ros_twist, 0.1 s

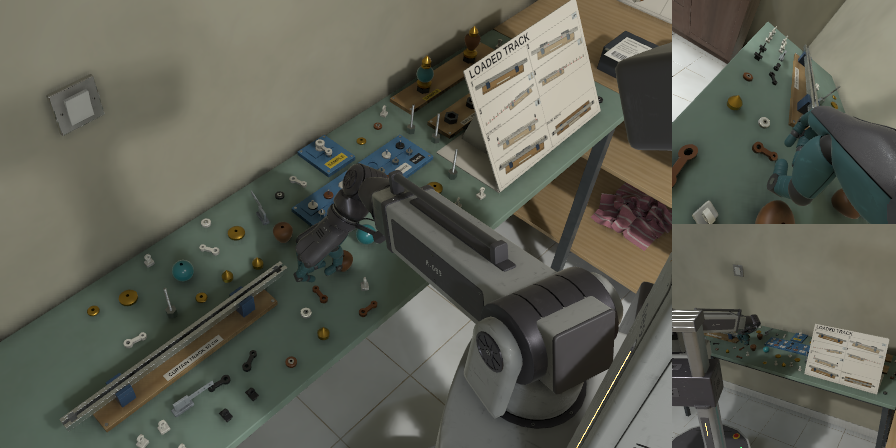R 477 -220 35, -1 -1 -100, 63 77 -1, 7, tips 17 30 104, 18 66 105, 6 36 87, -8 31 78, -19 33 70. Base. Camera 94 598 1203, 26 -62 -74, -92 -39 0

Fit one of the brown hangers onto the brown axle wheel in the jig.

twist: {linear: {x: 0.000, y: 0.000, z: 0.000}, angular: {x: 0.00, y: 0.00, z: 0.00}}
gripper: {position: 0.006}
thumb: {thumb_x: 0.000, thumb_y: 0.000, thumb_z: 0.000}
index: {index_x: 0.000, index_y: 0.000, index_z: 0.000}
middle: {middle_x: 0.000, middle_y: 0.000, middle_z: 0.000}
ring: {ring_x: 0.000, ring_y: 0.000, ring_z: 0.000}
little: {little_x: 0.000, little_y: 0.000, little_z: 0.000}
cmd_vel: {linear: {x: 0.000, y: 0.000}, angular: {z: 0.00}}
